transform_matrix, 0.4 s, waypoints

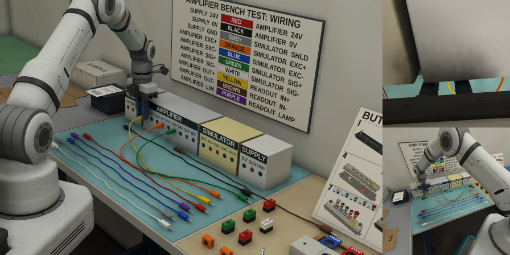R 712 30 57, 0 0 -100, -47 -89 0, 20. Base. Camera -719 -658 700, 86 31 -40, 35 -94 4
matrix: 0.885 -0.465 -0.001 0.712 -0.465 -0.885 -0.002 0.030 0.000 0.002 -1.000 0.057; gripper: 0.020
base: 0.000 0.000 0.000

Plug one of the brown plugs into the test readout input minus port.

matrix: 0.897 -0.442 -0.006 0.704 -0.442 -0.897 -0.006 0.031 -0.003 0.008 -1.000 0.075
